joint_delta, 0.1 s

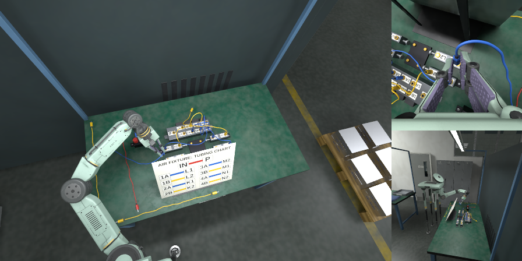R joints -29 107 81 82 -140 -96 -81, 661 -223 181, -43 -36 -83, -39 90 -19, 12. Torso joints 596. Base. Camera 294 -223 1189, 39 -19 -90, -28 -96 8

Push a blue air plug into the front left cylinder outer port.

R502463506505506530412489 T499 B500500500
